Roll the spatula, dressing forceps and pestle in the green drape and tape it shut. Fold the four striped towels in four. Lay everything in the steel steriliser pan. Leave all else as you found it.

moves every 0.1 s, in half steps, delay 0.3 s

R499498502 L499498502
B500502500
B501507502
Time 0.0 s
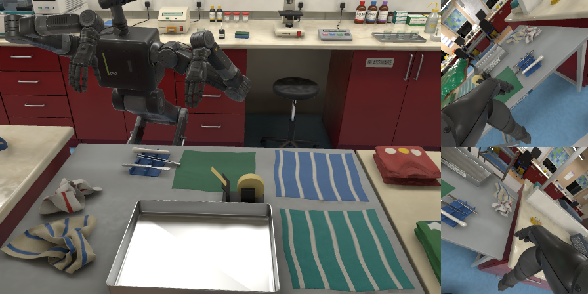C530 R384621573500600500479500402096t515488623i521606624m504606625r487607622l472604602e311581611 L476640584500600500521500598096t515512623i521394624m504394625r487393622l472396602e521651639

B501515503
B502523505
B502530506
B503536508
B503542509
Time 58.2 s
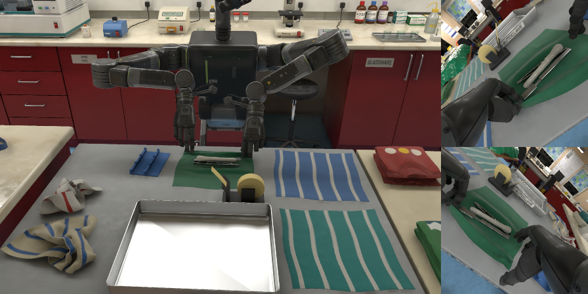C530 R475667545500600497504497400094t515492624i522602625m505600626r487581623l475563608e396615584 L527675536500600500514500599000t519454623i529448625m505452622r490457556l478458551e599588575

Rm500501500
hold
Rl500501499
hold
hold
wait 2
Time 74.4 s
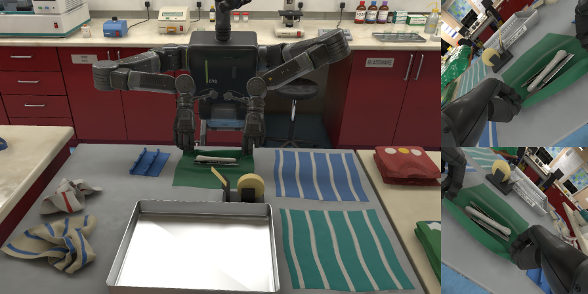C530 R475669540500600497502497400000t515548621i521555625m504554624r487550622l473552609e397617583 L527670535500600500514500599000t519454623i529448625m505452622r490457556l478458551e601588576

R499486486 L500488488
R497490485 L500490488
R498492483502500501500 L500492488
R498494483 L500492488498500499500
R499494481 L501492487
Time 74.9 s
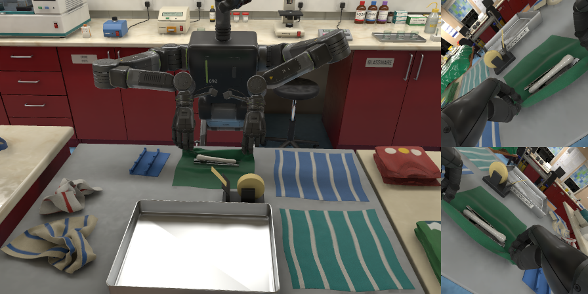C530 R475666537500600499502499400000t515548621i521555625m504554624r487550622l473552609e397615582 L527667532500600500513500599000t519454623i529448625m505452622r490457556l478458551e601588576

R498496483 L500494488
R498496483 L501494487
R499498481 L501496487
R499498481 L501496487
R498498483 L500498488
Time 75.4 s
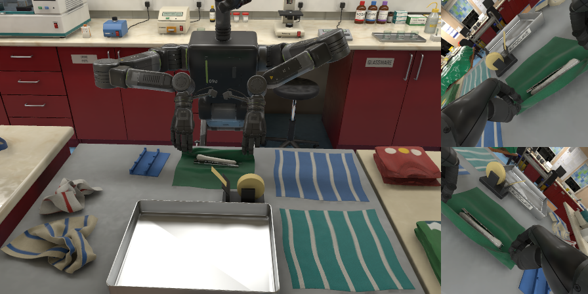C530 R474665531500600500502500400000t515548621i521555625m504554624r487550622l473552609e398614582 L527666528500600499513500599000t519454623i529448625m505452622r490457556l478458551e600588576

R497498485 L499496490
Rr500501500
hold
hold
Rt502509496
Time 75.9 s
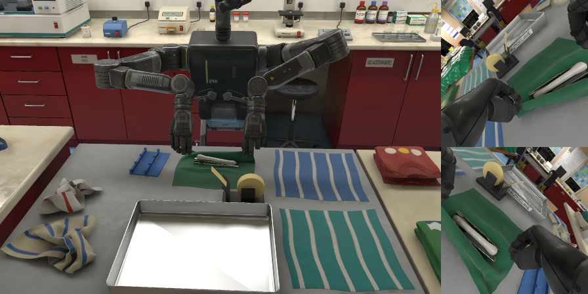C530 R474665527500600500502500400000t515548621i521555625m504554624r487550622l473552609e399614581 L527666525500600500513500599000t519454623i529448625m505452622r490457556l478458551e600588576

Rt501500500i499495499m500500501
Rt500495501i500499500m500502501
Rm500501501
Ri500498499
Rt501504499i500496499m500499500
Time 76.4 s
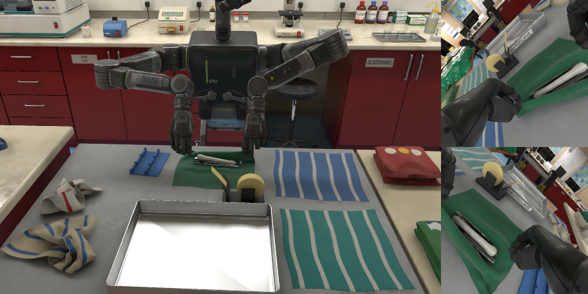C530 R474665527500600500502500400000t515546622i521555626m504554624r487551622l473552609e399614581 L527666525500600499513500599000t519454623i529448625m505452622r490457556l478458551e600588576

Rt502512496i499493497m500497498
Rt501496502i500499500m500498500
Rt500497502i500498501m500496501
R501498503500502500500t501496501i500499500m500501501
R500498504t501500500i499498499m500502500l500501500
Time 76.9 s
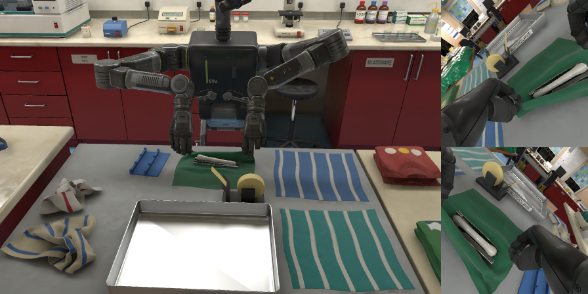C530 R474665527500600500502500400000t514545622i521554625m504554624r487551622l473552609e399614581 L527666525500600499513500599000t519454623i529448625m505452622r490457556l478458551e600588576

R500498507500504500500t501499500i499500499r500502500l500503500
R499498509t501497501i500505500m500503500r500505500l500505500
R501498510498506499500t501495500i500505499m500505500r500508500l499508500
R502498513498506499500t501496500i500502498m500503500r500505500l500505500
R501498514498508499500t500495500i501511501m500505500r500506500l500506500
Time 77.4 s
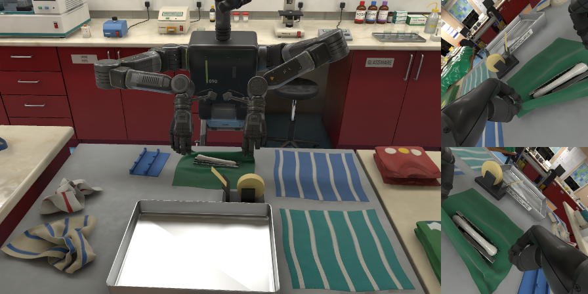C530 R474665528500600500500500400000t514540624i520550626m504554625r487552621l473554609e399614581 L527666525500600499513500599000t519454623i529448625m505452622r490457556l478458551e600588576

R503498515499508502500t500497500i501507501m500502500r500502500l500503500
R501498514499506502500t500495500i500508500m500505500r500505500l500505500
R502498517500506500500
R502498517500506500500t500495500i500506500m500505500r500505500l500505500
R503498518498508499500
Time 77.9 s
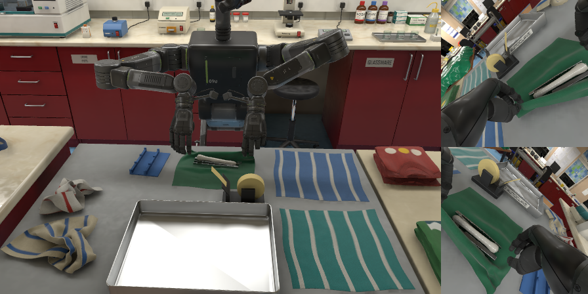C530 R474665531500600499494499400013t515533624i521560625m504561625r487561621l472564609e400614580 L527666525500600499513500599000t519454623i529448625m505452622r490457556l478458551e600588576

R503498518497508501500t500495500i500505500m500504500r500504500l500504500
R501500522500508500500t500496500i500504500m500504500r500504500l500504500
R502502524500510500500t500496500i500504500m500504500r500504500l500504500
R506504526500512500500t500496500i500503500m500504500r500504500l500504500
R507506527500514500500t500496500i500503500m500504500r500504500l500504500
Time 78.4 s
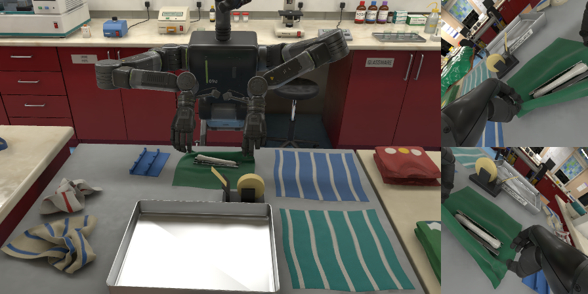C530 R475665534500600498488498401025t515527624i521567625m504567625r487567621l472569609e400614580 L527666525500600499513500599000t519454623i529448625m505452622r490457556l478458551e600588576

R507508525500514500500t500496500i500504500m500504500r500504500l500504500
R507512520500512500500t500496500i500504500m500503500r500503500l500503500
R504518514500508500500m500502500r500502500l500502500
R502526508
R500530504502502501500r500501500
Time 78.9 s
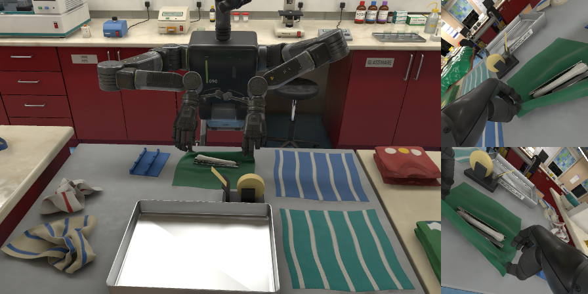C530 R476667540500600498478498403037t514521624i521573625m504573625r487574622l472576609e403615578 L527666525500600499513500599000t519454623i529448625m505452622r490457556l478458551e600588576

R501528503
R501518503
R501508503
hold
hold
